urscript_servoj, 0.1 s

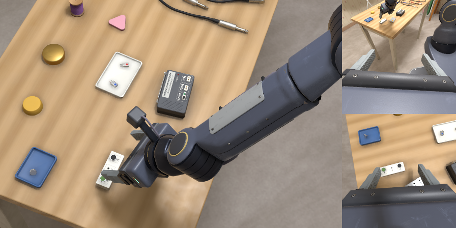R joints 52 15 21 118 79 -31 104, 399 -526 61, 34 -52 -78, -83 -55 0, 87. L joints -5 20 -1 104 45 73 58, 393 31 227, -18 -87 -46, -96 25 -9, 110. Torso joints 436. Camera 552 -111 1045, -24 -41 -88, -91 41 6
servoj([0.9127, 0.2687, 0.3615, 2.0583, 1.3822, -0.5434, 1.8202]) # right
rq_move(53) # right
servoj([-0.0825, 0.3443, -0.0135, 1.8234, 0.7832, 1.2681, 1.0113]) # left
rq_move(0) # left
set_torso([0.436])

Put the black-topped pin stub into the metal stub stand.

servoj([0.9169, 0.2987, 0.3534, 2.0325, 1.3640, -0.5385, 1.8236]) # right
rq_move(129) # right
